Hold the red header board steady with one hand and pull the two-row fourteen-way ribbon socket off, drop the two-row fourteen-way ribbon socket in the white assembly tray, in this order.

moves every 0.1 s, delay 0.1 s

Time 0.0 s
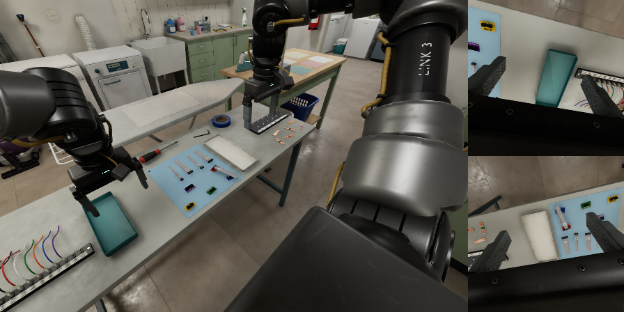C541 R520580383500600500429500430110e571498348 L428603325500600500429500430110e420508264

hold
R500502500 L500502500
R500508500e500508500 L500508500e500508500
R500517499e500517500 L500517500e500517500
R500525499e500524500 L500525500e499524500
R500528500e501526502 L499528500e499526501
R500527500e500525502 L499527500e499525501
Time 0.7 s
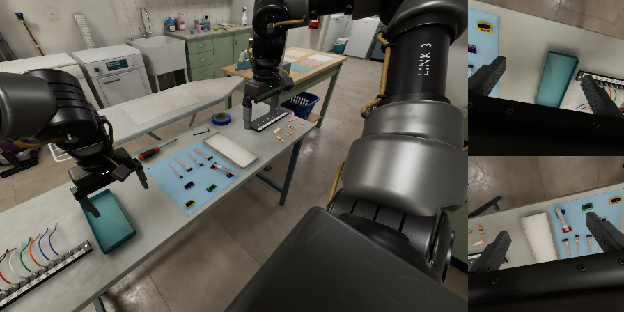C541 R520580383500600500429500430110e571499349 L428603326500600500429500430110e420508264

R500524500e500524501 L500524499e500524500
R500522500e500523500 L500522499e500523500
R500522500e500523500 L500522499e500523500
R500522500e500522500 L500522500e500522500
R500521500e500522500 L500522500e500522500
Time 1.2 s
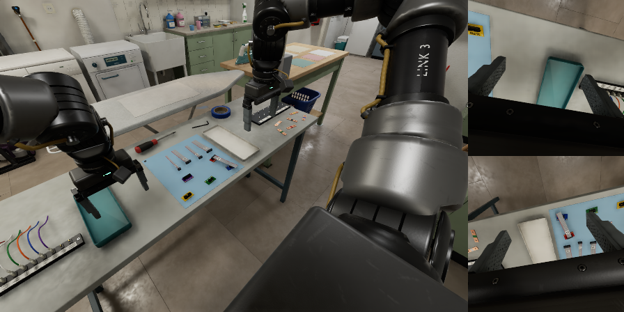C541 R520582383500600500429500430110e571499349 L428604325500600500429500430110e420509264

R500517500e499520498 L500518500e501520499
R499510499e499514497 L500511500e501514498
hold
R500500499
L500499499
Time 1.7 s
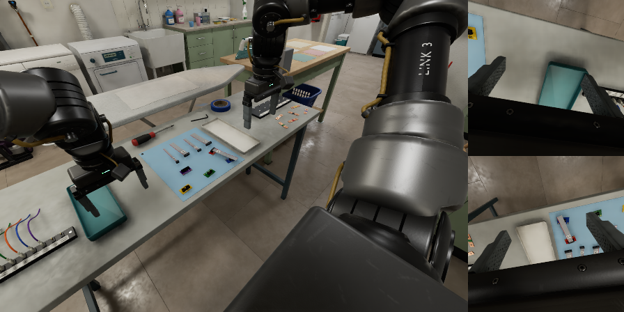C541 R520580383500600500429500430110e571498348 L428603325500600500429500430110e420508264

hold
hold
R494503503500499501460
R487507506501498501460
R474516513502496502460
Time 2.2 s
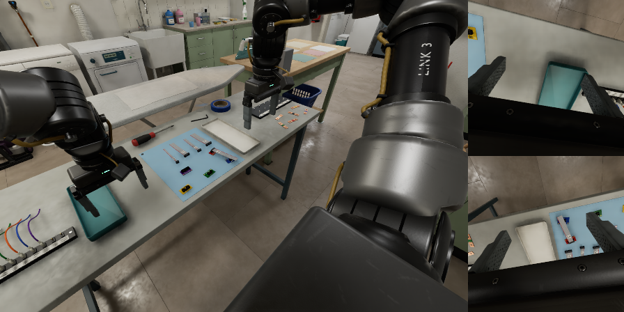C541 R519580383500600500429500430110e570499349 L428603325500600500429500430110e420508264

R464523520503495503460
R457527524503494504460
R456527525503494504460
R457527523503494504471
R458529522503494504500
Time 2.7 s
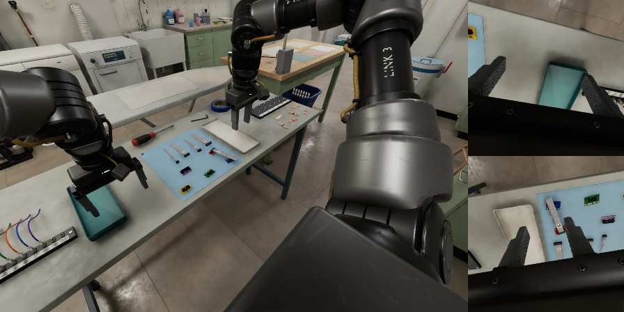C541 R503591392495600503435499424044e556503356 L428603325500600500429500430110e420508264

R460534521503494504500
R463538521504494504500
R468542518504494504500
R473544515504495504500
R481540511503496504500
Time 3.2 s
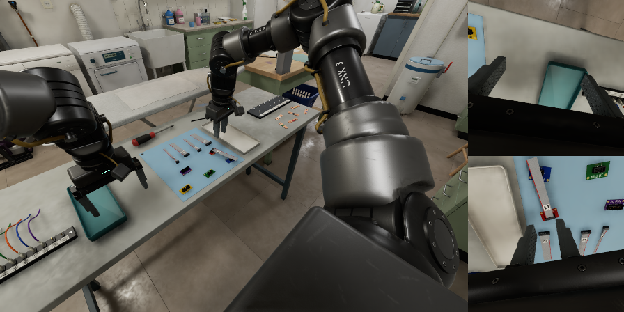C541 R485607402490599507443500418030e539513363 L428603325500600500429500430110e420508264

R487534508502497503500
R492524504502498502500
R496515502
R498507500
hold
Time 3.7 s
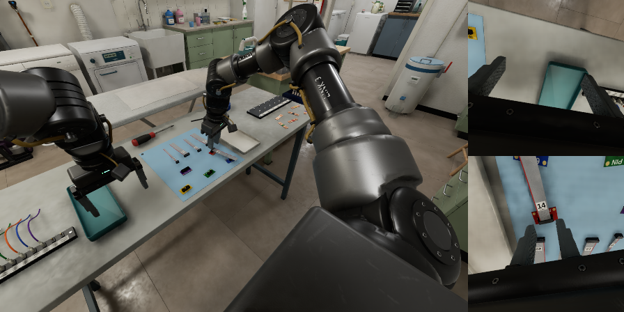C541 R478622406486599509446500416030e534523367 L428603325500600500429500430110e420508264

R500500500
hold
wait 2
R499504500
R498508501
R499510501
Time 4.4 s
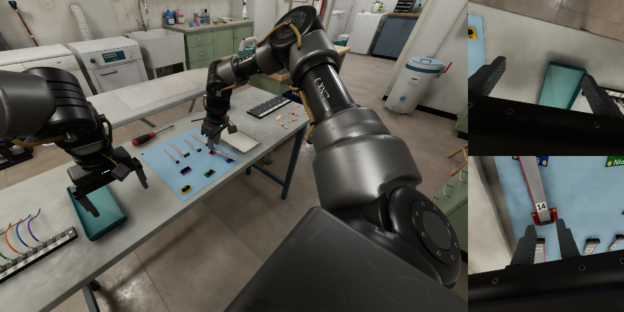C541 R478623406485598510447500415030e534523367 L428603325500600500429500430110e420508264

R499508501
R500507500
R500504499
R500502499
hold
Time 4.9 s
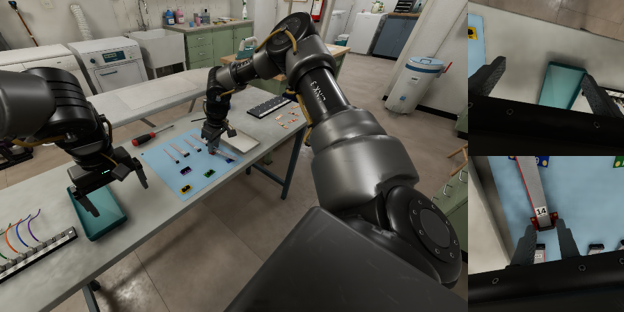C541 R478627406485598510447500415030e532526368 L428603325500600500429500430110e420508264

R500500500
R500500500500500500493
hold
hold
hold
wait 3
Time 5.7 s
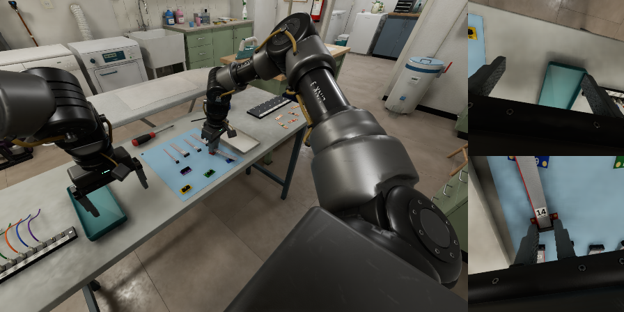C541 R478628406485598510447500416023e533526368 L428603325500600500429500430110e420508264

hold
R500501500
R500502500
R500503500
hold
R500501500500500500478
hold
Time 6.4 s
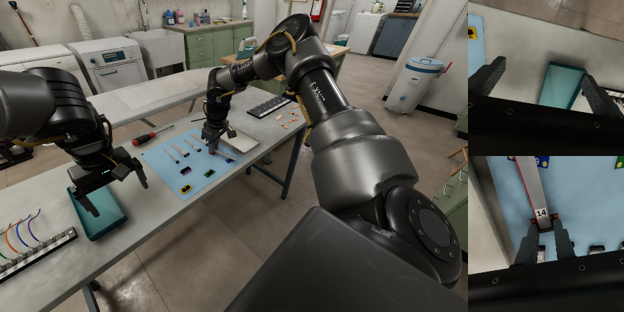C541 R478628406485598510447500415023e532526368 L428603325500600500429500430110e420508264

hold
hold
hold
hold
R500498500 L503501503504495497460
R500494499 L508502507508489494460
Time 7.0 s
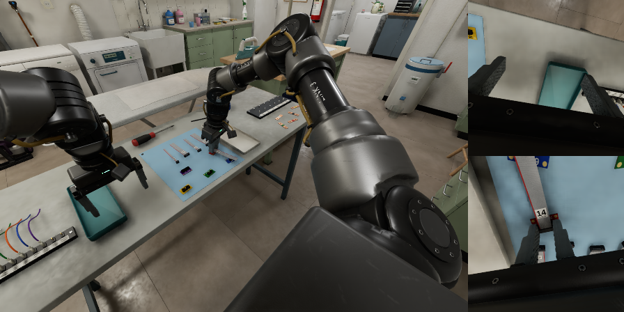C541 R478628406485598510447500415021e532526368 L428603325500600500429500430110e420508264

R500487498 L515503512512482490460
R500480497 L521504516515477487460
R500476495 L525504519516475483460
R500476493 L527504520516474481462
R500478491 L526503521515475479500
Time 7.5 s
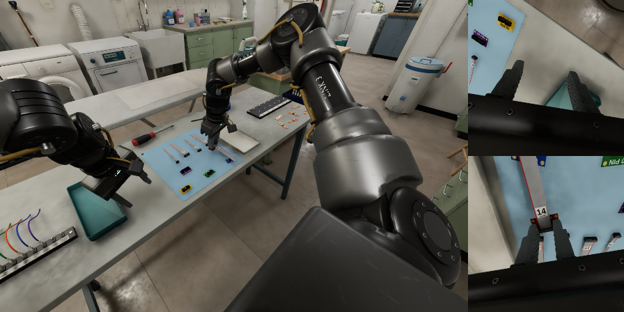C541 R478620405485598510447500415021e534522367 L437604333516596524459529414056e407513260

R500479488 L526503521514476478500
R501480485 L525502521513477476500
R501482483 L526502520512478474500
R501484482 L525502520511479473500
R500486481 L525502520510480471500
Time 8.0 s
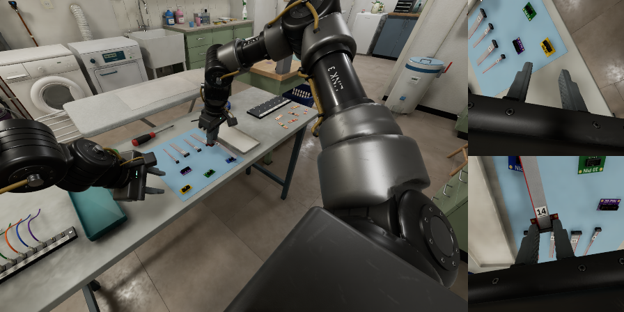C541 R478611399485598510446500416021e538515364 L450606343534577554510554416039e392529258

R500488480 L524501520510482471500
R500489479 L524500520509484470500
R501489478 L524500520508486469500
R501489478 L523499520508487467500
R501489478 L523499520507489466500
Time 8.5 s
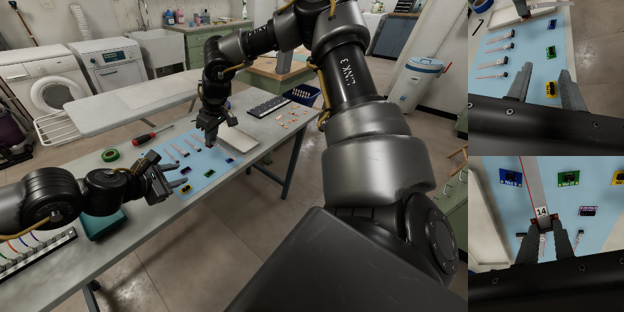C541 R479605389485598510446501416021e541510362 L461606353547547574558546433039e385555257

R500489478 L522498520507491466500
R500489478 L522498521507493466500e520565499
R501490478 L520497521507495466500e526560500
R501491481e506497498 L517497518506497471500
R500493485e505500500 L513497515504499479500
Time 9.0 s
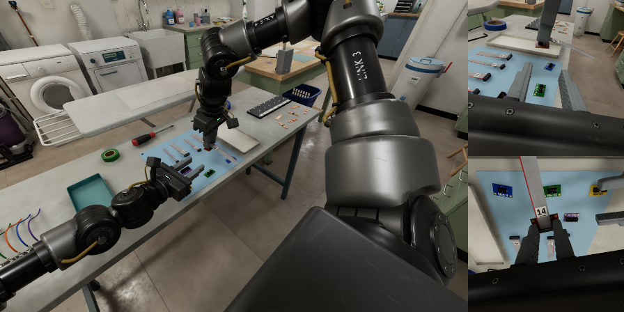C541 R479600378485598510446501416021e544505359 L471605363553510584583511446039e392585257

R500496490e504503502 L509498510503499488500
R500497494e503503502 L506498507
hold
R500499499 L501499501
hold
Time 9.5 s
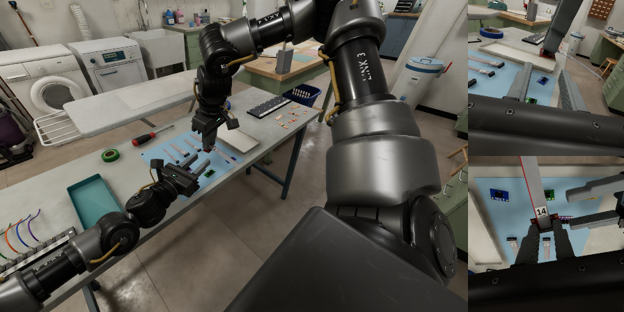C541 R479598374485598510447500416021e546506359 L474604367553500585585500447039e399595258

hold
L503500506
L507499513
L512499519
L514498521
L513498520
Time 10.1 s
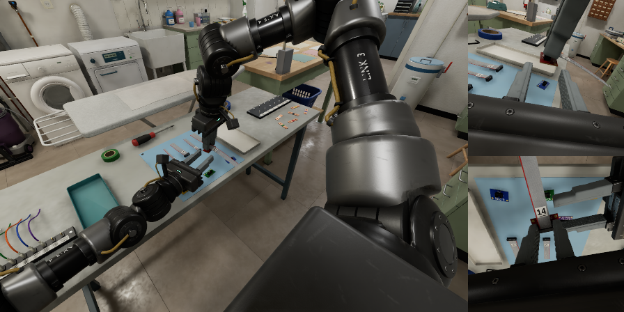C541 R479598374485598510447500415021e546506359 L477604372553500585585500447039e404594261

L511496518
L507496512
L504495507
L502497503
L501498501
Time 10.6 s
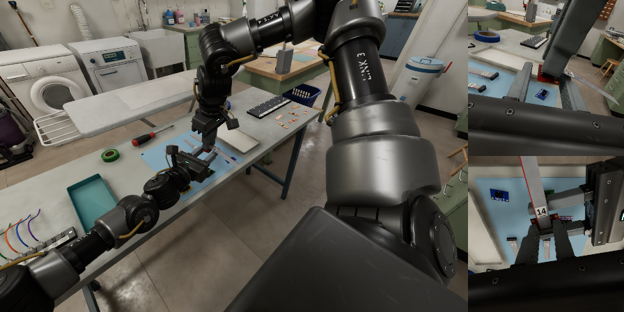C541 R479598374485598510447500415021e546506359 L481602379553500585585500447039e412592266

hold
L500500500500500500461
hold
hold
hold
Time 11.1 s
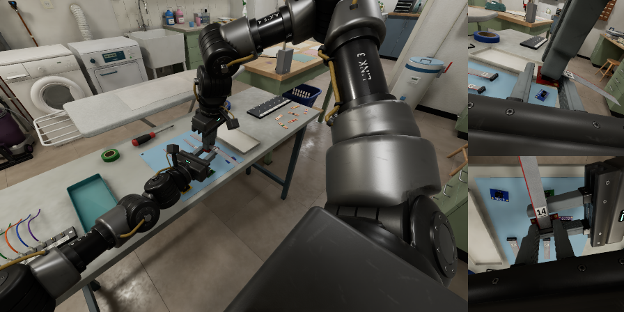C541 R479598374485598510447500415021e546506359 L481602379553500585585500447034e412592266

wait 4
R500499499
R500498499
R500496499
R500495500 L499500500
R500495500
R500494500
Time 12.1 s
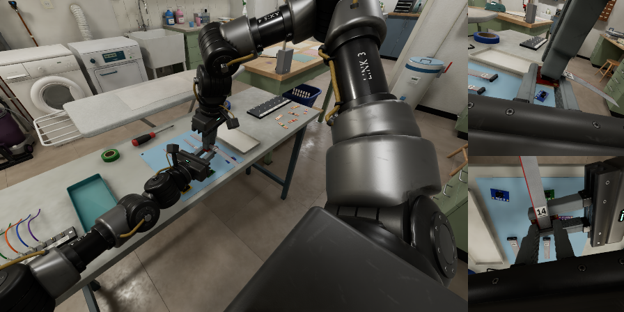C541 R479598374486598510447501415021e546506359 L482602379553499585585500447024e412592267

R500494499
R500493499
R500492499
R500492499
R500491500
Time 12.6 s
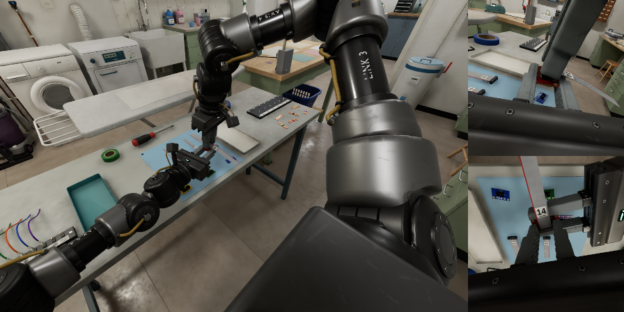C541 R479596374486598510447500415021e546505359 L482600379553498585585500447024e412592267

R500491500
R500490499
R500490499
R500493499
R500494500
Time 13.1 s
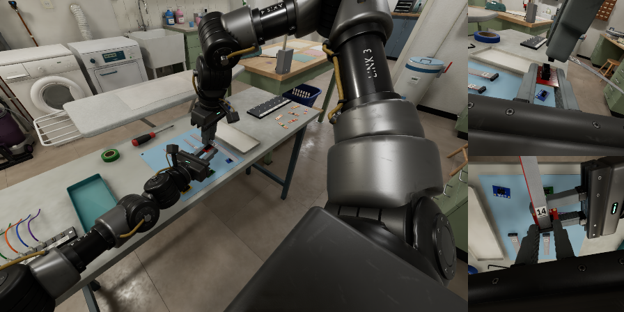C541 R479593374485598510447500415021e547503357 L481602379553500585585500447024e412592266

R500492500
R500492500
R500494499
hold
hold
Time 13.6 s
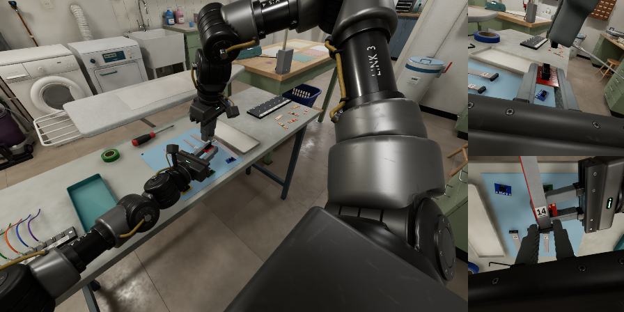C541 R479590374485598510447500415021e547502356 L481602379553500585585500447024e412592267

R500500500
hold
R501495502
R502486505
R505486517
R510496533501501500500
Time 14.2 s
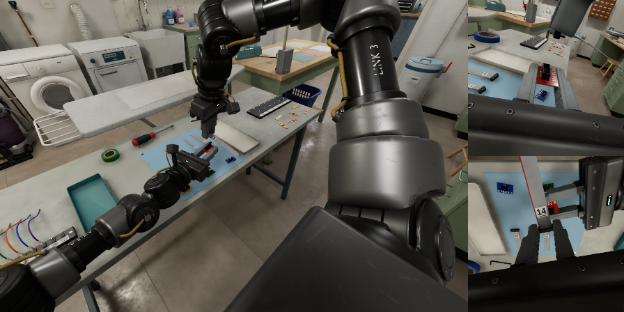C541 R479588375485598509447500415021e548501356 L481602379553500585585500447024e412592266

R514511545502503500500
R515520550503505501500
R514523550503506501500
R514523549504506501500
R514522549504506502500
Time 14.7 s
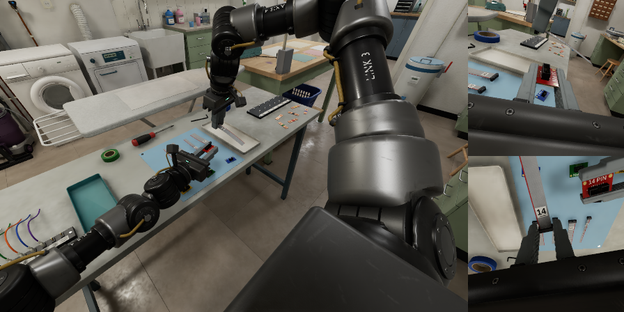C541 R485593397485598513441502419021e549506359 L481602379553500585585500447024e412592266

R515522549504506502500
R515523550504507502500
R515524550504507501500
R513526548504506501500
R512529544504506502500
